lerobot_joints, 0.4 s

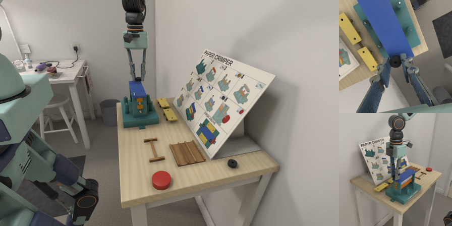R joints -10 34 35 106 -26 48 -20, 408 288 155, 0 0 -100, -98 20 0, 25. Torso joints 391. Base. Camera 329 -490 399, 25 84 -49, 96 -27 2
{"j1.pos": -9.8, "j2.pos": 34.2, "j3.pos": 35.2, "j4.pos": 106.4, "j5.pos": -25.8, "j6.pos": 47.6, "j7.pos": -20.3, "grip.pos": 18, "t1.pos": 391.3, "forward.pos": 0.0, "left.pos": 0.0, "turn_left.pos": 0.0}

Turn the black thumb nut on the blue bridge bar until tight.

{"j1.pos": -20.0, "j2.pos": 31.1, "j3.pos": 21.9, "j4.pos": 106.5, "j5.pos": -15.6, "j6.pos": 45.3, "j7.pos": 25.3, "grip.pos": 16, "t1.pos": 391.3, "forward.pos": -0.1, "left.pos": 0.0, "turn_left.pos": 0.0}
